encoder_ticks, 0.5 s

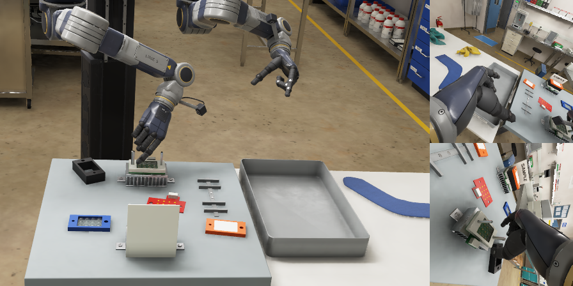R joints 2 100 -117 95 73 -103 103, 433 -102 82, -20 -49 -85, 93 -38 0, 39, tips 15 10 124, 15 84 125, 6 43 74, -10 40 66, -21 39 59. L joints -9 110 103 121 -55 -112 -64, 431 291 234, 32 -75 -59, -92 -39 0, 69, tips 15 11 123, 15 -104 124, 6 -44 75, -10 -40 66, -21 -39 60. Torso joints 588. Base. Camera 1785 -678 815, -78 46 -42, 47 88 10
2070,3182,719,3128,2878,875,3224,39,15,10,124,15,84,125,6,43,74,-10,40,66,-21,39,59,1943,3299,3219,3419,1418,774,1321,69,15,11,123,15,-104,124,6,-44,75,-10,-40,66,-21,-39,60,588,0,0,2048

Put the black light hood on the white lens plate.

2243,3253,832,3259,2860,913,3217,39,15,10,124,15,84,125,6,43,74,-10,40,66,-22,39,59,1786,3283,3165,3451,1379,809,1257,67,15,9,124,15,-103,125,6,-44,75,-10,-40,67,-21,-38,61,588,0,0,2048
